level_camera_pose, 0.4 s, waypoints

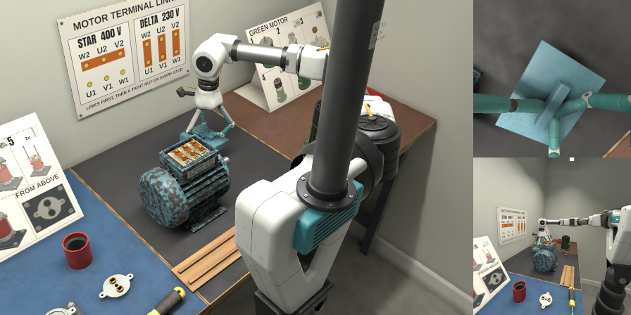R -46 892 1122, 0 100 0, 63 0 77, 9, tips 0 -15 165, 6 7 165, -6 6 165. Base. Camera 947, 3 65 76, 100 -5 0
R488723530500600500563500577009t500500500i500500500m500500500 B500500500

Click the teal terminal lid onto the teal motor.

R487692522500600500525500597000t500512494i499490496m501490496
